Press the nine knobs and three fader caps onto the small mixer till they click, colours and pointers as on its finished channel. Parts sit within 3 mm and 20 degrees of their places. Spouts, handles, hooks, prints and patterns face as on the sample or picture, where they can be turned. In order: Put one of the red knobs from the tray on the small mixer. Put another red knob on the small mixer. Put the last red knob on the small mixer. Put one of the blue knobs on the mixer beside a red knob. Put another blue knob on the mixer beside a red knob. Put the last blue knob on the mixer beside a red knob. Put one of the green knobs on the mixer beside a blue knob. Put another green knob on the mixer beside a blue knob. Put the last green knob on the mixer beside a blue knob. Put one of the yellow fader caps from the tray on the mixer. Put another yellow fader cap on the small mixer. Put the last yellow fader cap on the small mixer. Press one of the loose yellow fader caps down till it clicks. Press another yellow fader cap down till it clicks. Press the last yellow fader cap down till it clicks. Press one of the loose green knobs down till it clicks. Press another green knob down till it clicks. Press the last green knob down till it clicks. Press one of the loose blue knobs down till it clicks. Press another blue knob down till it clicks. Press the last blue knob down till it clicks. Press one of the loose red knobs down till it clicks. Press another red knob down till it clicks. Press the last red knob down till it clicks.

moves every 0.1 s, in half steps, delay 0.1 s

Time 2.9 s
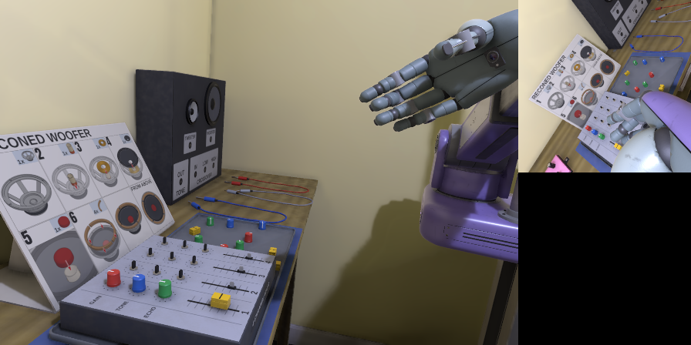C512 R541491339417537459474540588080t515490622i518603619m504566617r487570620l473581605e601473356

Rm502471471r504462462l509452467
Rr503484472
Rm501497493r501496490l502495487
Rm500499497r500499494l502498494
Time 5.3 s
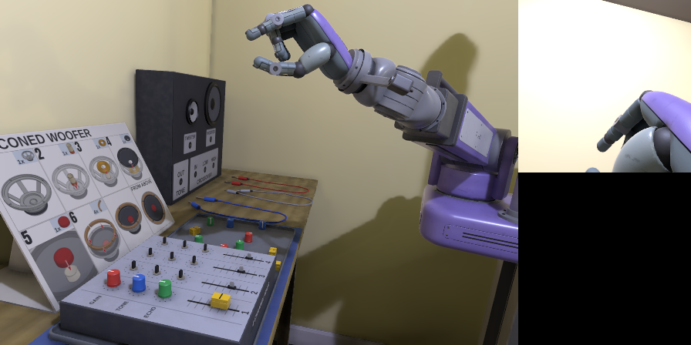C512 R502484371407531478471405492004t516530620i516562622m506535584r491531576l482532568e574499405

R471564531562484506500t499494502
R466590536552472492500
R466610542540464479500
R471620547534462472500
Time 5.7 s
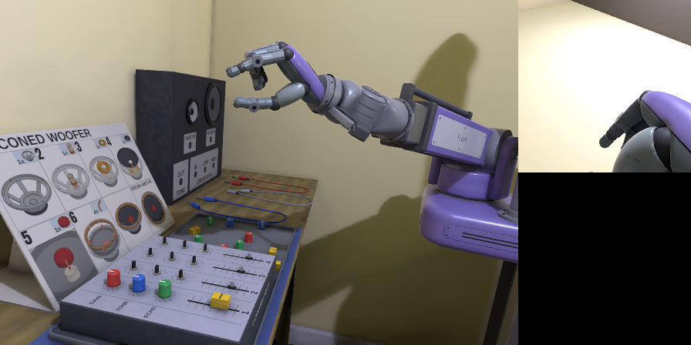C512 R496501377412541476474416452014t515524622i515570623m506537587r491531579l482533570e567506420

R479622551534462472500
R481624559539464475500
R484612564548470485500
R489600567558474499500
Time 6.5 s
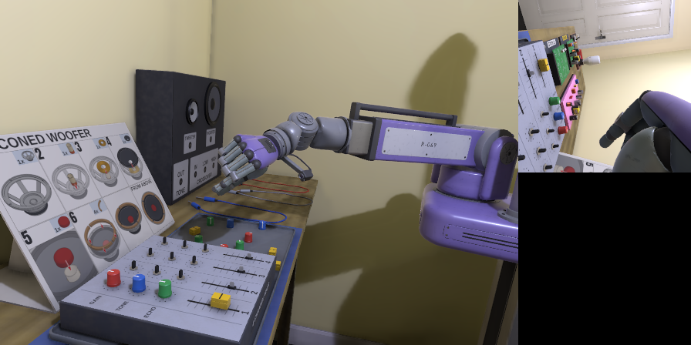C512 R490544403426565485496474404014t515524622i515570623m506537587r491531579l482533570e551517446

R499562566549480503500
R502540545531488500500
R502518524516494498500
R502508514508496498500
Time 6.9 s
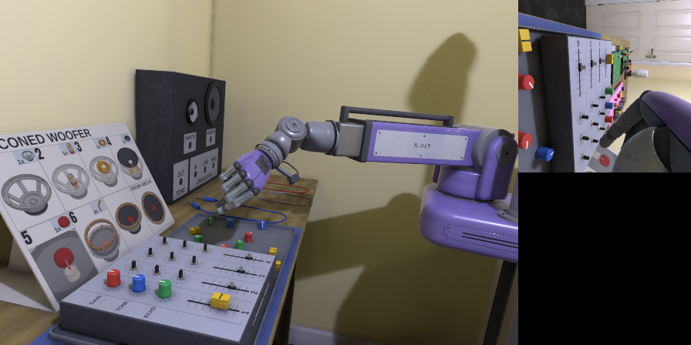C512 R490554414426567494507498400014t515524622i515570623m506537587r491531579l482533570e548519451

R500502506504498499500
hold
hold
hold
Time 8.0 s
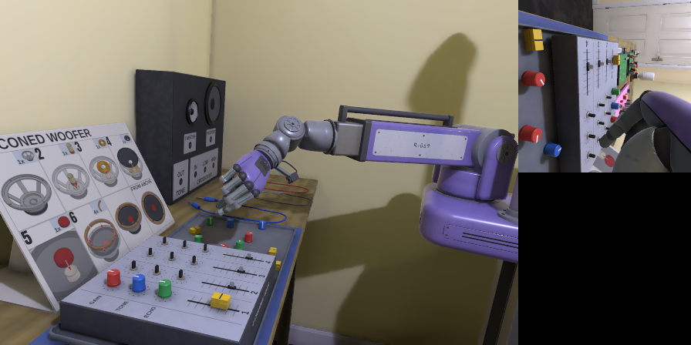C512 R490554414426567494508500400014t515524622i515570623m506537587r491531579l482533570e547518451

hold
R505496503
R509500504
R516530506502500501500
R519566507
R514576506502500501500
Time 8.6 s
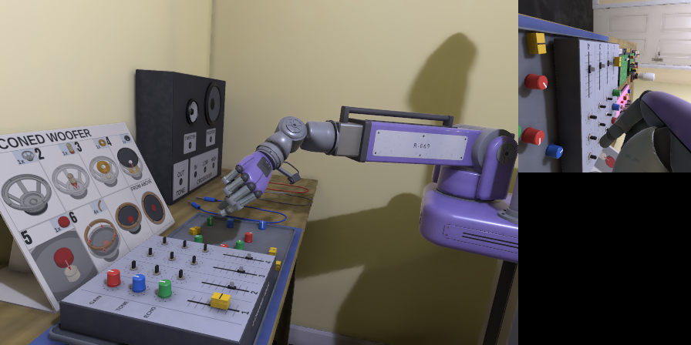C512 R492558415426567495508501400014t515524622i515570623m506537587r491531579l482533570e550523451

R509564504
R504538501
R502518501
hold
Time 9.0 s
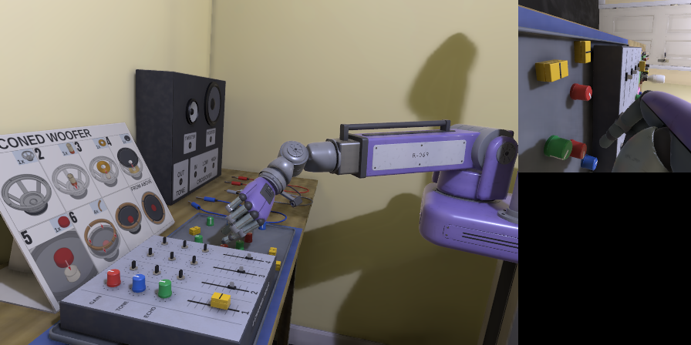C512 R494570415425566495508502400014t515524622i515570623m506537587r491531579l482533570e551531451

hold
hold
R502510501t500505500
R502522501t500509500i500497500
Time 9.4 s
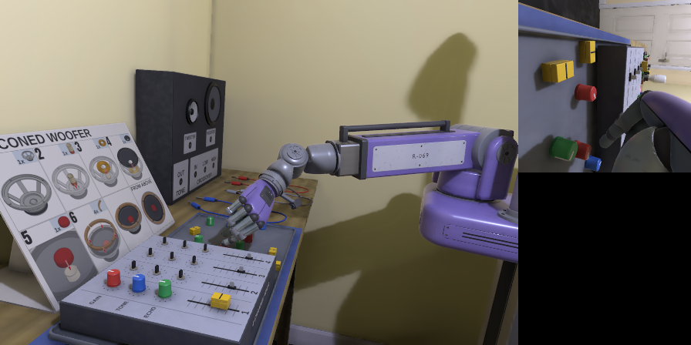C512 R494571416425567495508502400013t515525622i515570623m506537587r491531579l482533570e551531452

R501526502t500506500i500494500
R501520502t500505500i501492500
R501512502t500505500i501492499
R502504501i500497500
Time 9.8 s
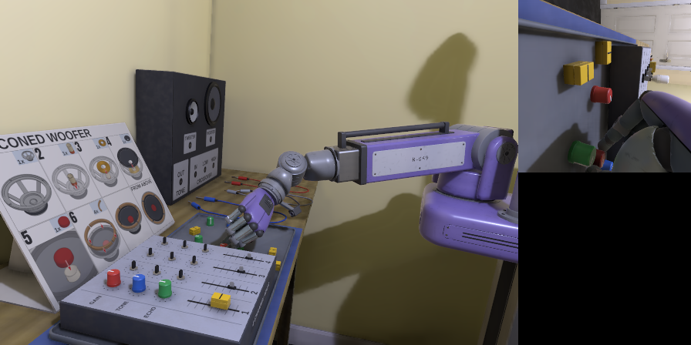C512 R494576416426567495508502400002t515533622i516563622m506536587r491531579l482533570e551535452

Rt500501499r500500499
Rt501508497i501493499m500499498r500500498l501499499
Rt502514494i502484496m500498496r500499496l501499496
Rt503518492i503480494m500498496r500499496l502499496
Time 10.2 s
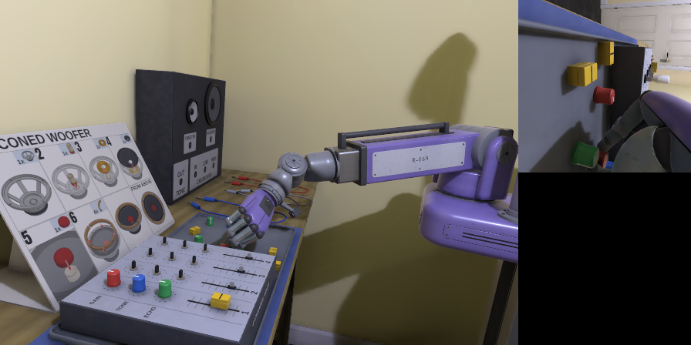C512 R494576416426567495508502400000t515534622i516561622m506536585r491531577l482532569e551535452

R501494502i503482494m500498496r500499496l502499496
R500484500t503520493i503480494m500498496r500499496l502500496
R494462493500498500500i503481494m500499496r500499496l501499496
R487442483m501499496r500499496l501499496
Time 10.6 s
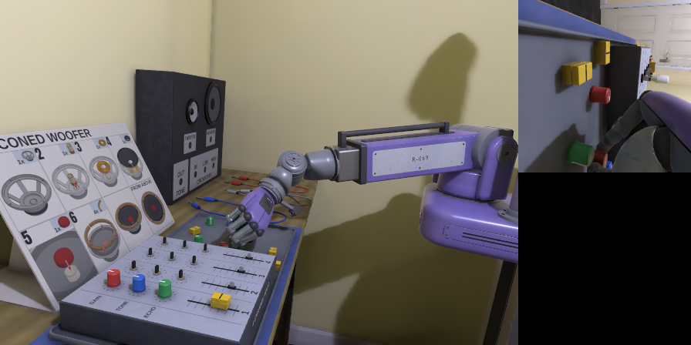C512 R493572415426567495508502400000t515534622i516560622m506533580r491530573l484531563e550533451

R469432463500494500500t503519492i503483494m501499496r500499496l501499496
R453434442498490499500t503517493i503485495m500499496r500499496
R438448426498488499500t502516494i502486496m500499496r500499496l500500498
R434462418498486501500t503519492i503482494m500499496r500499496
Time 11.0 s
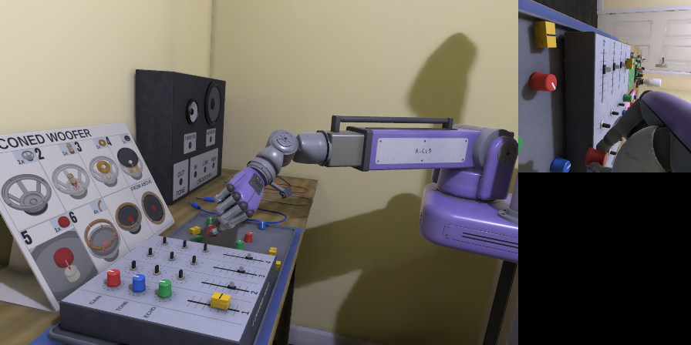C512 R485560404427567490514501401000t515535622i517561622m507532575r492528569l484530559e539523443

R431474415496486501500i503480494m500500496r500500496l500501499
R431484415496486501500t503519492l500501499
R429494416496486501500m500501498r500500497
R432500417496486501500i501483494r500500497
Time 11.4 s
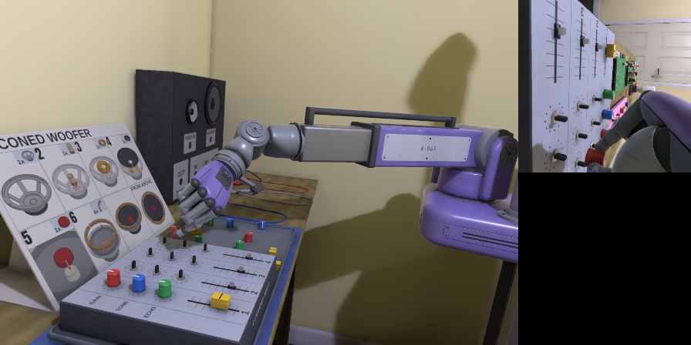C512 R470557386428567483523500403000t514534622i518560622m507532571r492528566l483531557e521520430

R446506432496488501500t503517494i500487496m500500499
R462510450498490501500t503514495i500489497
R480510472t504517494i502485496r500501498
R493508489t504519492i503481494
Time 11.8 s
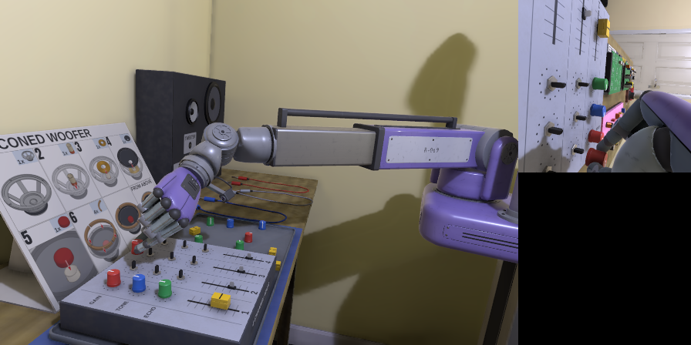C512 R461559375430567477530499405000t515534622i516561622m507532570r492528565l483531556e510522422

Ri503483494
Rt502518493i502484495
R501498504
Rt502520492i503482494
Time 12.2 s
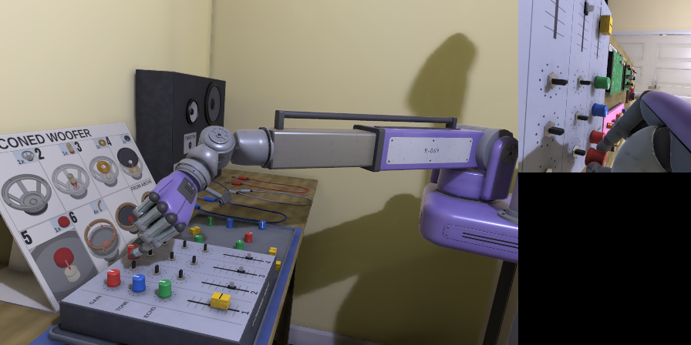C512 R461560375429567477530499405000t516535622i516561622m507532570r492529564l483531556e510523422

hold
R502498499500506500500
R503498495504518501500
R504500493507528502500
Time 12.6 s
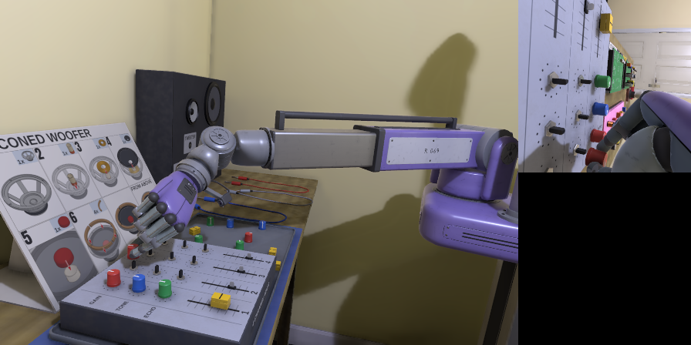C512 R461560375428567481525499403000t515535622i516561622m507532570r492529564l483531556e511523420

R504500493507532504500
R504500493505526505500
R503502497
R502506499
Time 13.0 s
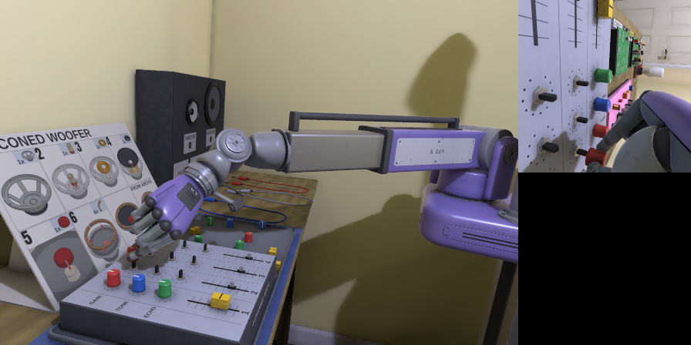C512 R461560374425566496508504400000t515535622i516561622m507532570r492529564l483531556e517523414

R501508502
R502508501
hold
R501504502
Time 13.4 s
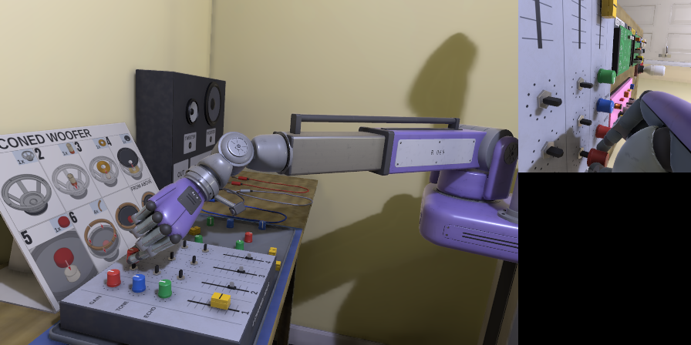C512 R462561374425566496508504400000t513535622i516561622m507532570r492529564l483531556e518524414

Rt506519492i503480494
hold
R501502502
R501496502t507519492i503482494
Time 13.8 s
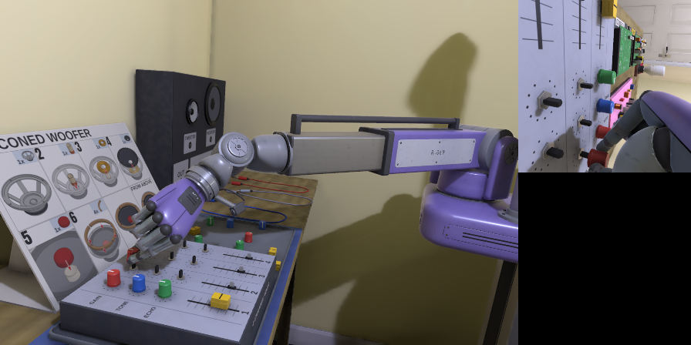C512 R462561374425566496508504400000t513534622i516560622m507532570r492529564l483531556e517524414

R501492502t506518493i502485495
R501492502t505517494i502487496
R501494502t503516495i502488497
Rt502515495i502489497
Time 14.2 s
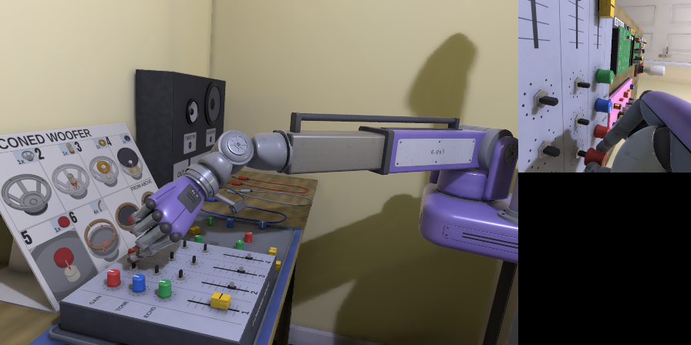C512 R461561374425566496508504400000t517533622i516560622m507532570r492529564l483531556e517523414

Rt501514495i501490497
Rt501513495i501491498
R502496501502500501500t501512496i501492498
R504494499509500502500
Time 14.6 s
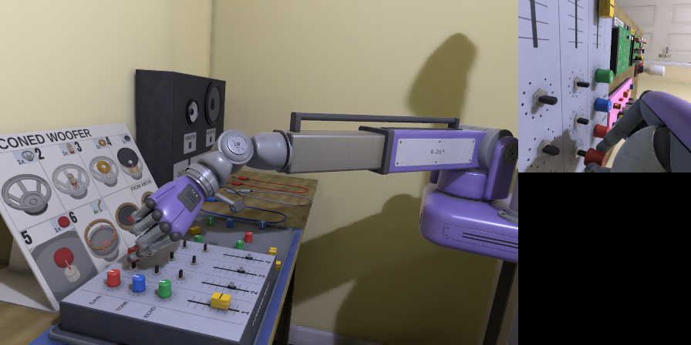C512 R461560374425566496508504400000t517533622i516560622m507532570r492529564l483531556e517523414

R503494497511500501500
R501500498t500513496
R502506499
R502510501
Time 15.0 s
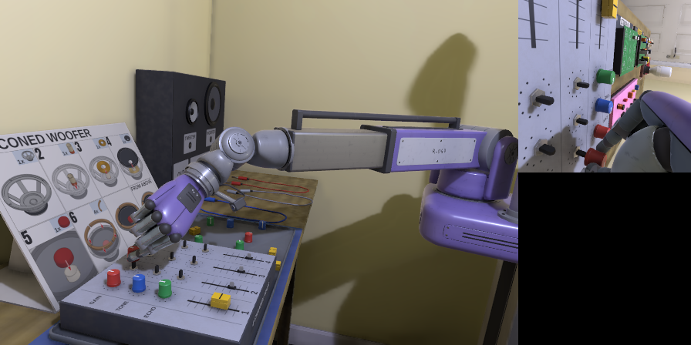C512 R462561373424565500508509401000t516533623i516560622m507532570r492529564l483531556e518522412

R502506501
R501502502
hold
hold
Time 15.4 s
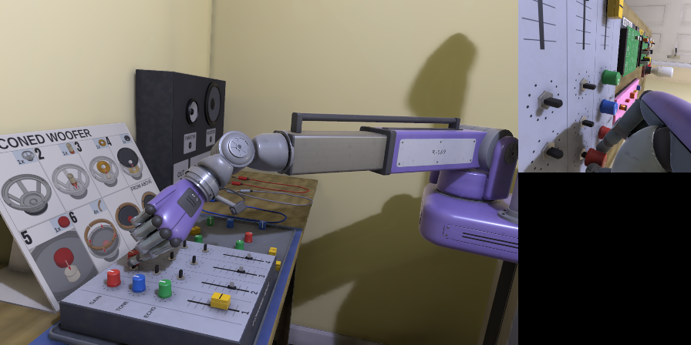C512 R462562373424565500508509401000t515533623i516560622m507532570r492529564l483531556e518523412

hold
R502504501t501506498i501496499r500500499
R502510501t500499500i500499500r500500501l500500501
Ri499500500r499500500l499500500
R500502500t500499500i499500500r500500499l500500499
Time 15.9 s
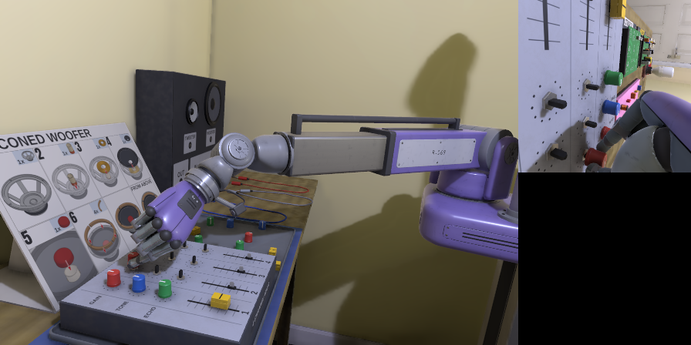C512 R462563373424565500508509401000t515532623i516562622m507532570r492529565l483531557e518524412

Rt500499500i500501500r500500499l501500500
R501498502l501500500
R502492501t500495500i499505501m500500501r500500501l500500501
R505484503t500493500i499508501m500500503r500501507l500500506
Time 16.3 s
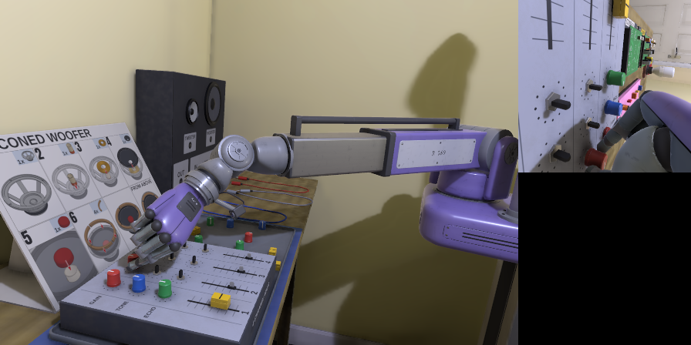C512 R462564373424565500508509401002t515531623i516563622m507532570r492529564l483531556e518524412

R516468512500498500500t500494499m500502511r500501506l500499508
R530456525499494498500m500501507l500500506
R553466542497490497500m500500507r499501503l500500506
R573484557496486495500m499502507r499501503l500502507
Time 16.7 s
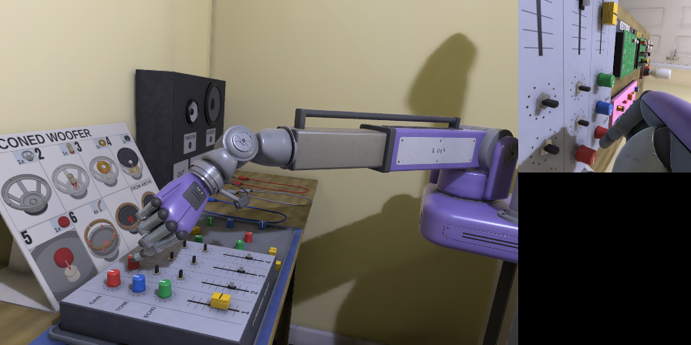C512 R466557376425566497511509401012t515524622i515570623m507533579r492530571l482530563e522519417

R582498565496484495500m499503507r499501503
R584502566496484495500r500501503l500502504
R584508564498484494500r500500502
R584512564498484494500m500501501r500500502l500501502
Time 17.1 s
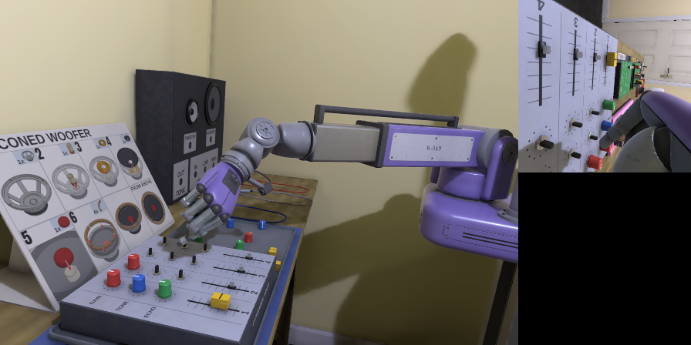C512 R482557388428568488522506403014t515524622i515570623m506536586r491531576l482532569e535519432

R584518564498484494500m500500501
R582522565498484494500
R579530561498484494500
R573538557498484494500
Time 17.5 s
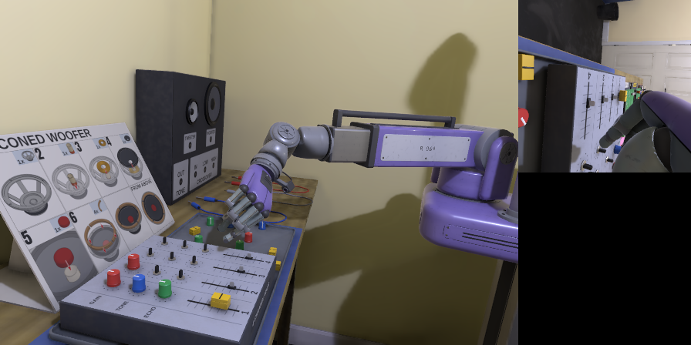C512 R499561401432570479533504406014t515524622i515570623m506536587r491531578l481533570e547523445

R555540543498488494500
R535538528
R516528514
R506516507501498498500
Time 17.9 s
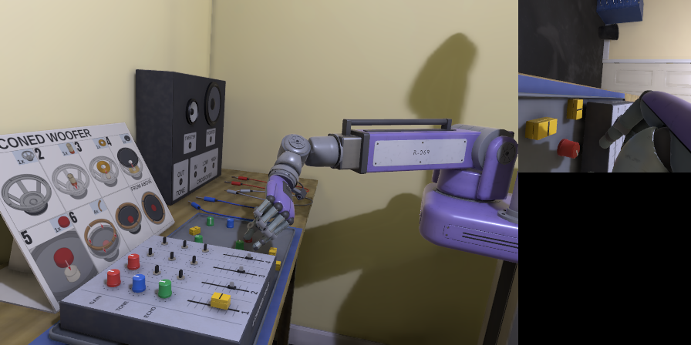C512 R508569408435571474539502408014t515524622i515570623m506536587r491531578l481533570e552528452

hold
R500500500
hold
hold
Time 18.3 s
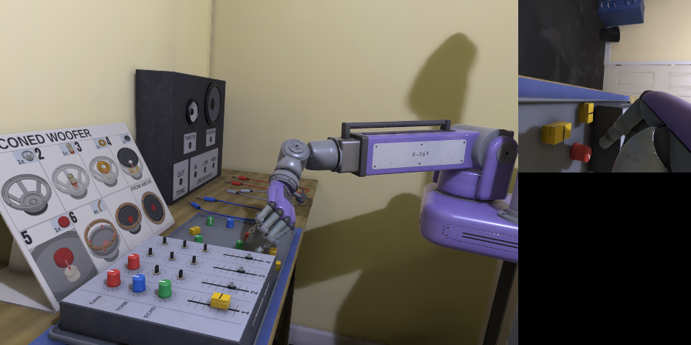C512 R509570408436572474540502408014t515524622i515570623m506536587r491531578l481533570e552529452

hold
R501510502t500503500i501494499
R501522502t500507500i501492499
R501526502t500510500i501495499
R502522501t500509500i500497500
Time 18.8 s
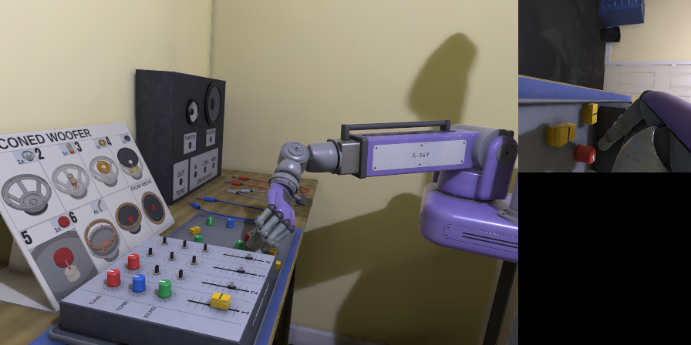C512 R509573408436572474540502408007t515529622i516564622m506536587r491531578l481533570e552532452

Rt500503500i501496499
Rt500499500i500501501
Rt501506498i500498500m500499498r500499498l501500499
R501500502t502513495i501493498m500498496r500499496l502499496
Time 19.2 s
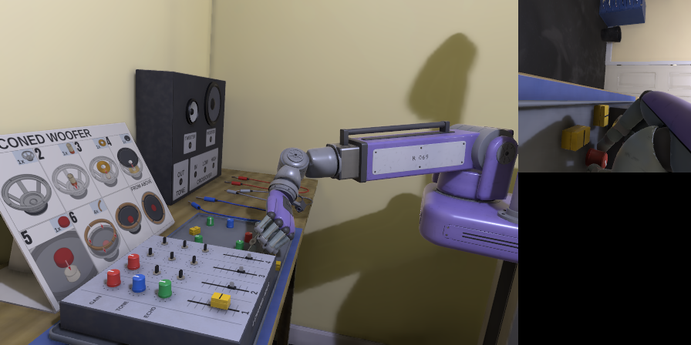C512 R509575408436572474540502408002t515532622i516563622m506536587r491531578l481533570e552533452

Rt502517493i502486496m500498496
Rt501515494i502485496m501498496r500499496l502499496
R502494499i502485496m501498496r500499496l502499496
R500486500m500499496r500499496l501499496
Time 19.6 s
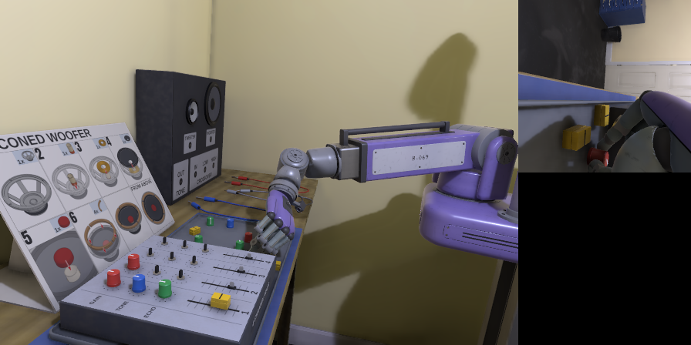C512 R509576408436572474540502408000t515537620i516563622m507534582r492530574l483531565e552533452

R493462498498502501500t502514495m500499496r500499496l501499496
R483442492498506501500t503514495m500499496r500499496l501500496
R459432480498516501500m500499496r500499496
R435434468498526501500t503516494i503484496m500499496r500499496l500500498
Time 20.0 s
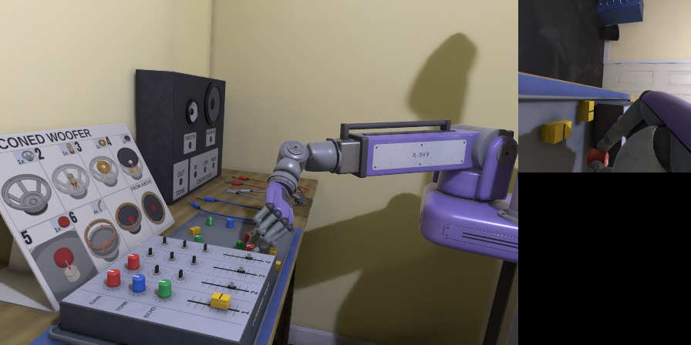C512 R507569407436572474538501408000t514537621i516562622m507533578r492529570l484530560e551528451

R418446458498532501500m500499496r500500496l500500498
R410460452498534501500i502483495m500500496r500500496
R406474451498536501500t503518493i502481494l500501499
R403482450496538501500
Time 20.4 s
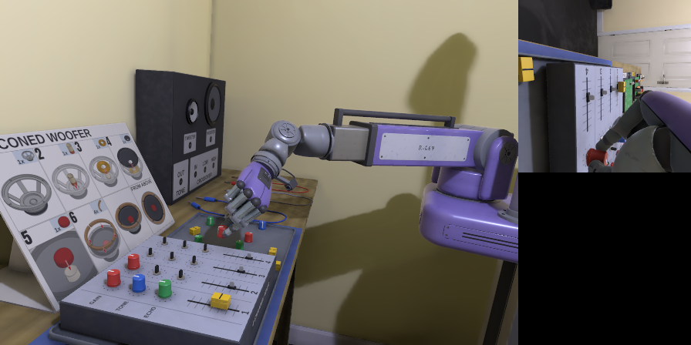C512 R489558399432573489516500401000t515537621i516562622m507532572r492528566l483530557e539519437

R405492449497536503500t503519493m500501498r500500497
R406498451497536503500
R420506458499530502500
R442510468499522502500
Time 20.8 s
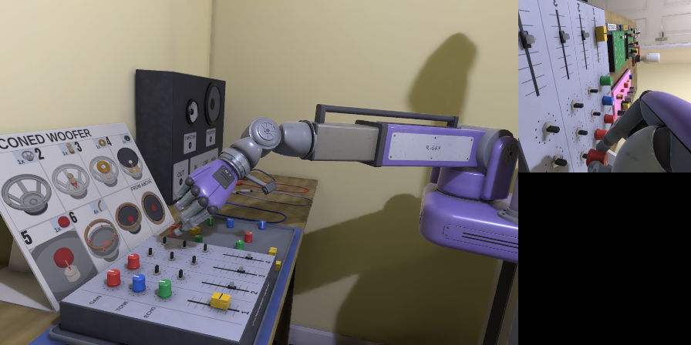C512 R470557389431572505491499400000t515536622i516561622m507533570r492528564l483531556e526519423

R471510485499512502500t503520492i502483495
R491508496
Rt503517493i502485496
Rt502509497i501493499
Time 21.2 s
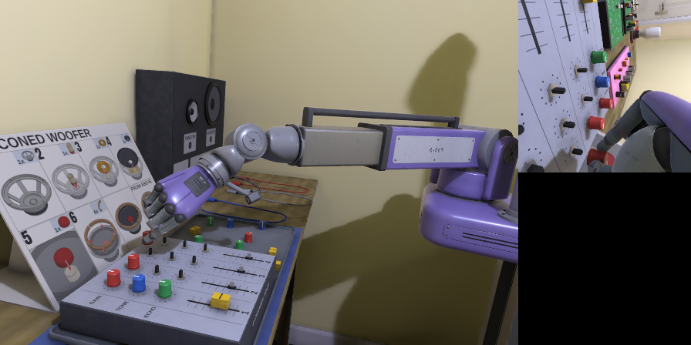C512 R464559386431572510483498401000t514537622i516562622m507533570r492528564l483531556e523521420

Rt502506498i500496499m500500501r500501499l501500501
Rt502506498i500497499m500500503r499501500l501500503
Rm500500504r499501502l501500504
R502498499500502500500m500500504r499501502l500500505
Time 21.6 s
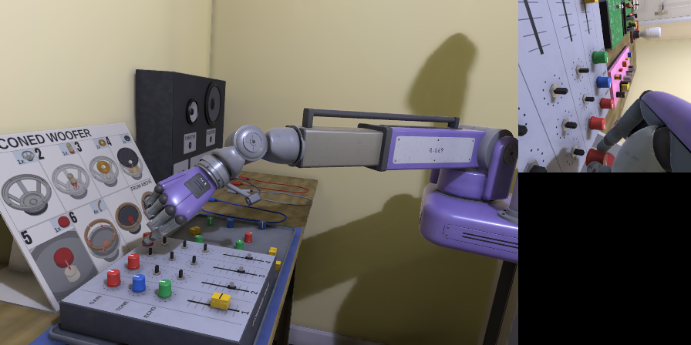C512 R464559386431572510484498401000t515536622i516562622m507533572r492529565l483531557e524521420

R504500499502506499500t501507498i501495499
R506500498504508499500t501508497i501493499m500500501r500500499l500500502
R508500498503508497500t501509497i501492498m500500499r500500497l501500500
R506502498503506497500m500500497r500500496l501500499
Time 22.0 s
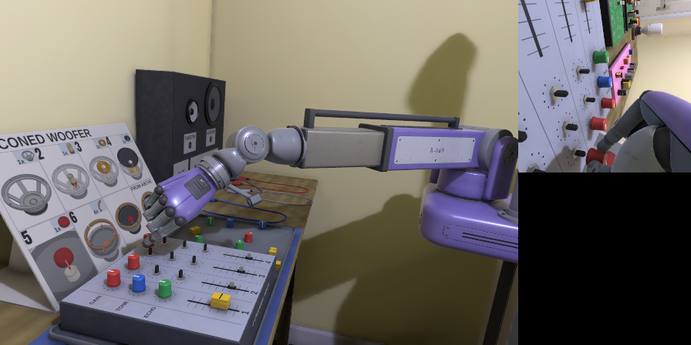C512 R465560386432572514480500402000t515536622i516563622m507533575r492530568l483531560e525520417

R504504499t501510497i501491498
R502506501m500500497l501500499
R502508501
R501508502
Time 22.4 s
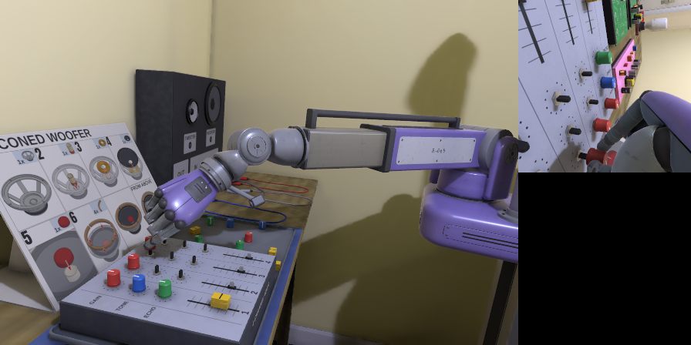C512 R465561386433573516478501403000t515537622i516563622m507533572r492529565l483531558e525521416

hold
hold
hold
R502502501t500505498i500495499r500500499
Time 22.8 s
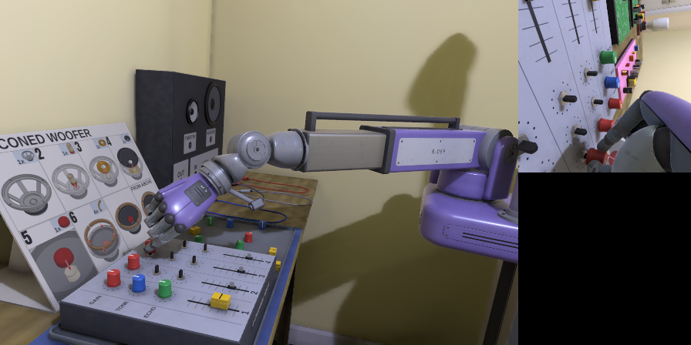C512 R465562386433573516478501403000t515537622i516563622m507533571r492529565l483531558e525522416

R502506499t499500500i500501500r500500501l501500500
R502506499t500499500r499500500l500500501
Rr500500499l499500500
Rt501500499i500501500r500500499l500501500
